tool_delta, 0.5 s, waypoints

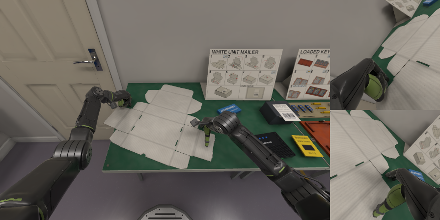R 197 564 359, -1 99 -11, 5 11 99, 96, tips 15 -12 123, 21 106 124, 4 106 125, -13 107 122, -28 104 102. L -219 572 574, 15 97 17, -64 23 -74, 0, tips 21 -44 80, 17 -47 124, 6 -44 74, -10 -40 66, -22 -38 59. Base. Head 0 47. Camera 585, 0 73 68, 100 0 0

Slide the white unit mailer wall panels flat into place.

R498483504501501497500t500500500m500500500 L515522498499500499500t501500501i500500500m500501500r500500500l500500500 B500500500
